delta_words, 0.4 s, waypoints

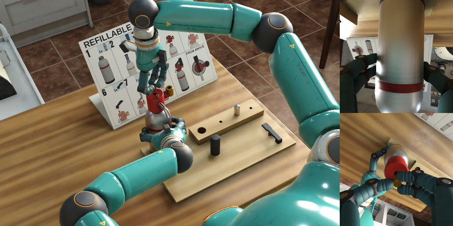R -91 805 899, 2 100 1, 44 -2 90, 4, tips 0 -13 129, 12 8 130, -12 8 130. L -83 956 899, -22 44 87, -97 1 -26, 64, tips 0 46 145, 12 -35 146, -12 -35 146. Base. Camera 1916, -4 71 71, 100 6 0

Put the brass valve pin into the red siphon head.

R right 1 down 10 tipleft 1 close 3t500501500i500498499m500497499 L right 0 tipaway 0 close 15t500461491i500529492m500529492 B500500500
